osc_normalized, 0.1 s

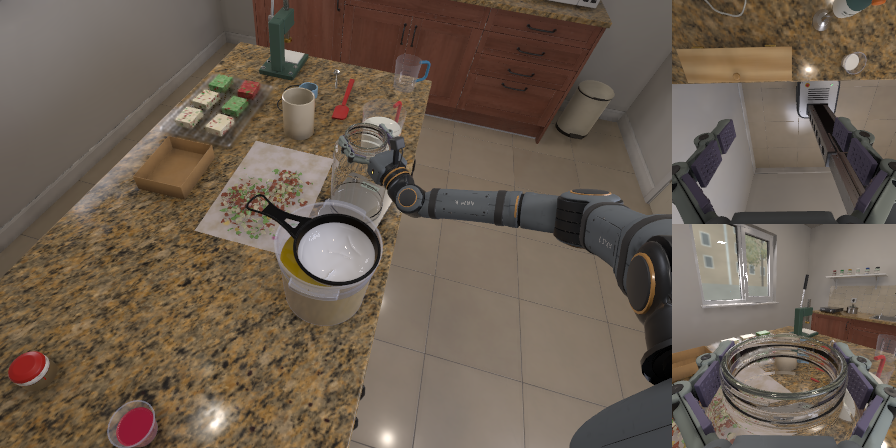R 495 -711 266, 70 -70 13, -71 -71 1, 103. L 402 337 451, 0 0 -100, 0 -100 0, 106. Camera 381 63 835, 12 -63 -76, -96 -27 7

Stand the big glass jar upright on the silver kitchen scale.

[0.000, 0.000, 0.000, 0.000, 0.000, 0.000, -1.00, 0.000, 0.000, 0.000, 0.000, 0.000, 0.000, -1.00]
